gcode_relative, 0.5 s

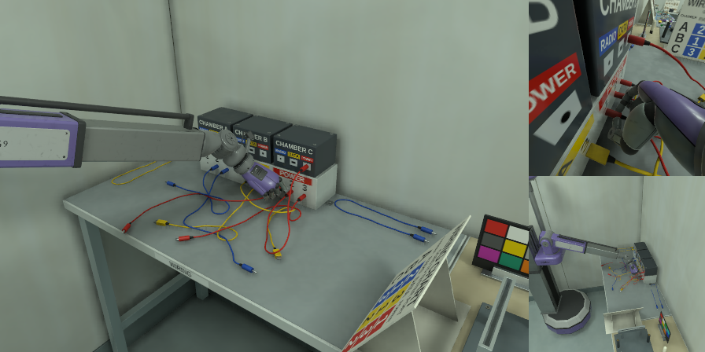R 906 -77 787, 49 14 -86, 13 -99 -8, 0, tips 16 37 104, 20 59 104, 7 33 70, -8 29 65, -17 31 57. Base. Camera 95 -850 1423, 62 63 -46, 70 -71 -2

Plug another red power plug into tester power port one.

G91 G1 X-9.0 Y-2.6 Z13.3 A0.0 B0.0 C0.0 S1.6
M100 (thumb) -0.9 -6.7 -0.3
M100 (index) -1.5 6.6 0.8
M100 (middle) 1.0 0.0 0.8
M100 (ring) 0.0 -0.1 0.1
M100 (little) -0.9 0.0 0.7
M100 (base) 0.4 -0.1 0.0
